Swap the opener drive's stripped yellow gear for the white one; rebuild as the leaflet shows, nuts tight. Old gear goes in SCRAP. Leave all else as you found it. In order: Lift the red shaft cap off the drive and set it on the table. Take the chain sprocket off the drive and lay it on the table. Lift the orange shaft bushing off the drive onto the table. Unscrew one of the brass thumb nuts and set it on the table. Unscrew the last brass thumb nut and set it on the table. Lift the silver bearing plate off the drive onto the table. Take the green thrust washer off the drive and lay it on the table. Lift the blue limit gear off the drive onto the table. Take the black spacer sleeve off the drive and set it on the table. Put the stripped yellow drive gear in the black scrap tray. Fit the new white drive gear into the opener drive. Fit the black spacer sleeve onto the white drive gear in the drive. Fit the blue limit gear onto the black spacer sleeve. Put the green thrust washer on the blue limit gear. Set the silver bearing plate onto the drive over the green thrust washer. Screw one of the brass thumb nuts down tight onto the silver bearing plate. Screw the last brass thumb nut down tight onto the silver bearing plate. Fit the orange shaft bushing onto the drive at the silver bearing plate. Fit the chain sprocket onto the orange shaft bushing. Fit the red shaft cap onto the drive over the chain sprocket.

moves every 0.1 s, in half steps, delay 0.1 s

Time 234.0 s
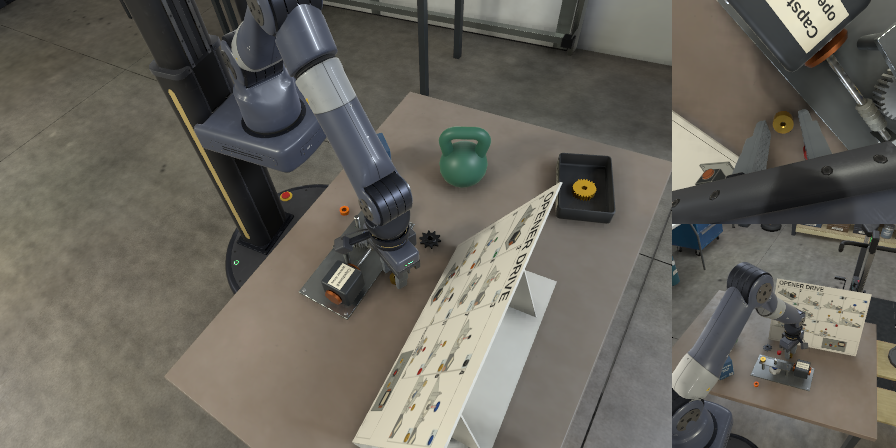C550 R492696380500600500452500588035e465573428

hold
hold
R500500502500500500465
hold
hold
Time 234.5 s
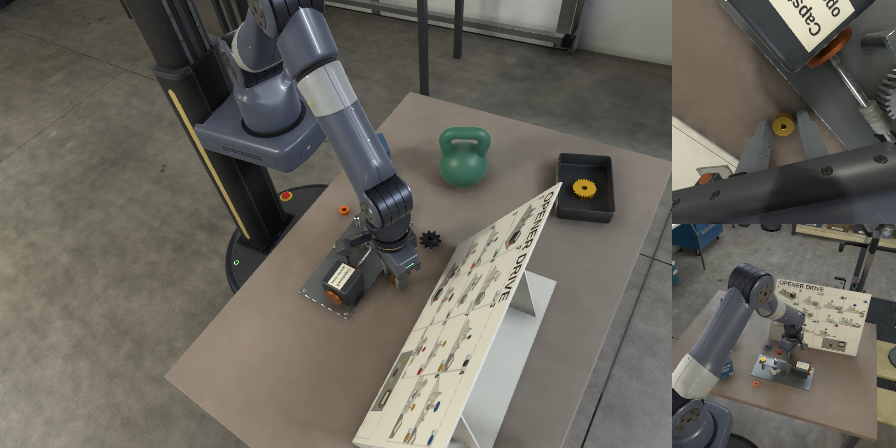C550 R493697380500600500452500588027e465574428

R498498500
hold
hold
hold
R498478502500492500500
R498458502500484500500
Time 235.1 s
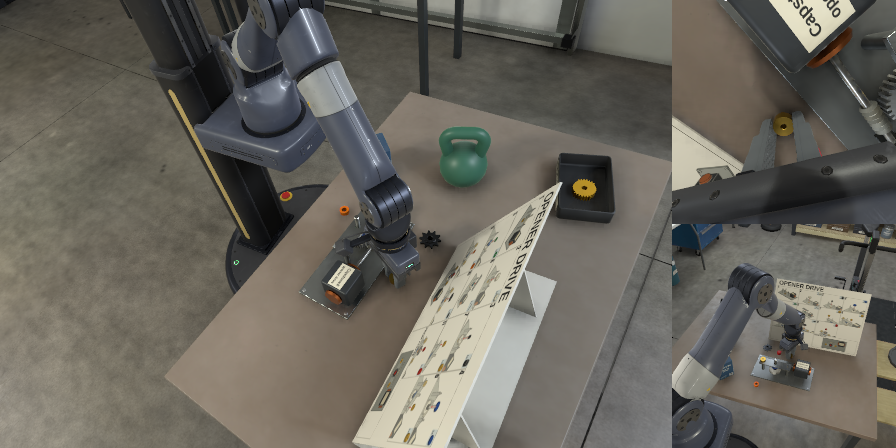C550 R492697380500600500452500588022e465574427

R493444505500476500500
R487442508500470500500
R478442514500466500500
R470448517500464500500
R463456522502464500500
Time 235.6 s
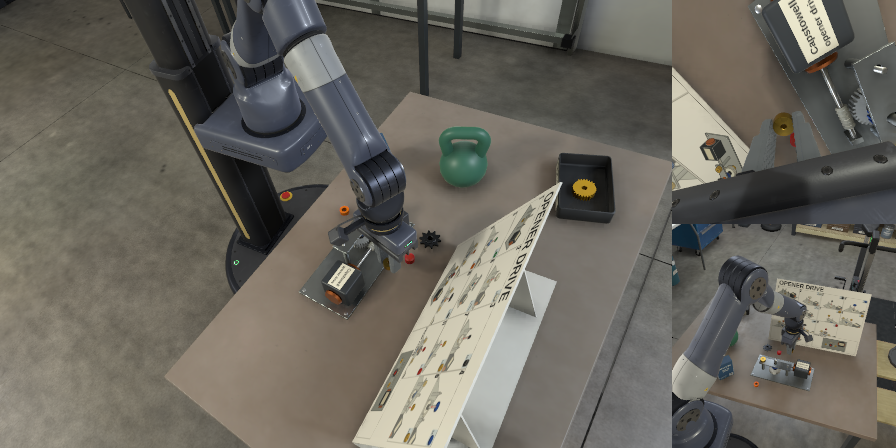C550 R490684382500600500433500574022e461566434

R457464525502466500500
R450474528500466500500
R450482530500466500500
R448488532500466502500
R448496530500466502500
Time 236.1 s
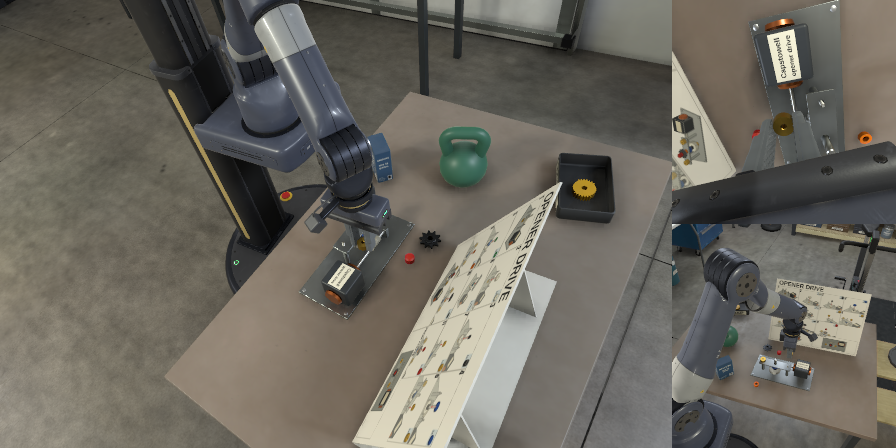C550 R478676389500600500412500548022e452557441

R459510521500472500500
R474518515500478500500
R487514508500488500500
hold
hold
